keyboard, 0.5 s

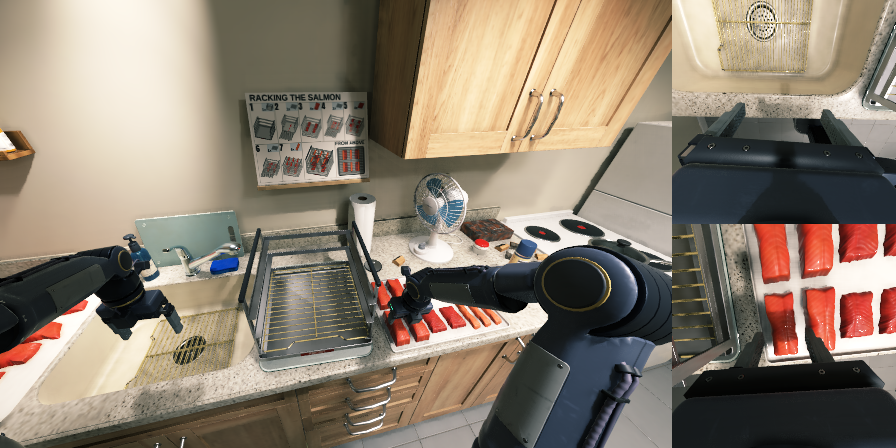R 207 630 441, -4 97 26, 99 0 17, 59. L -463 530 335, 0 100 1, 99 0 14, 110. Base. Head -8 32. Camera 887, 0 53 85, 100 0 0

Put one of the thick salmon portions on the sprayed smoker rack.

R> a4 f17 w8 q2
